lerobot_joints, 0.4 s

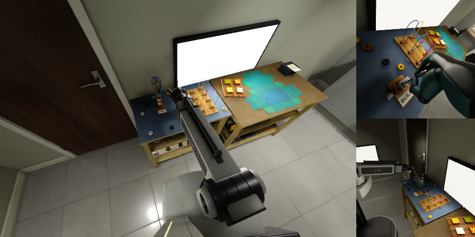R joints -14 80 47 -30 -64 77, 637 74 125, 2 12 -99, 62 -78 -8, 0, tips 17 38 104, 20 56 103, 7 33 73, -8 29 66, -17 31 58. Torso joints 705. Base. Camera 24 166 892, 55 -4 -84, -8 -100 0
{"j1.pos": -14.1, "j2.pos": 79.7, "j3.pos": 47.1, "j4.pos": -30.4, "j5.pos": -64.4, "j6.pos": 77.2, "grip.pos": 0, "thumb_x.pos": 17.3, "thumb_y.pos": 37.6, "thumb_z.pos": 104.1, "index_x.pos": 20.0, "index_y.pos": 55.9, "index_z.pos": 103.5, "middle_x.pos": 6.8, "middle_y.pos": 32.5, "middle_z.pos": 72.9, "ring_x.pos": -7.6, "ring_y.pos": 28.8, "ring_z.pos": 65.9, "little_x.pos": -16.5, "little_y.pos": 30.9, "little_z.pos": 58.2, "t1.pos": 705.3, "forward.pos": 0.0, "left.pos": 0.0, "turn_left.pos": 0.0}

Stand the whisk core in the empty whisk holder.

{"j1.pos": -14.1, "j2.pos": 79.2, "j3.pos": 47.7, "j4.pos": -30.5, "j5.pos": -63.9, "j6.pos": 77.5, "grip.pos": 0, "thumb_x.pos": 16.9, "thumb_y.pos": 40.1, "thumb_z.pos": 102.3, "index_x.pos": 20.5, "index_y.pos": 52.0, "index_z.pos": 101.3, "middle_x.pos": 6.7, "middle_y.pos": 32.4, "middle_z.pos": 73.5, "ring_x.pos": -7.8, "ring_y.pos": 28.9, "ring_z.pos": 64.1, "little_x.pos": -15.8, "little_y.pos": 31.0, "little_z.pos": 59.1, "t1.pos": 705.3, "forward.pos": 0.0, "left.pos": -0.1, "turn_left.pos": 0.0}
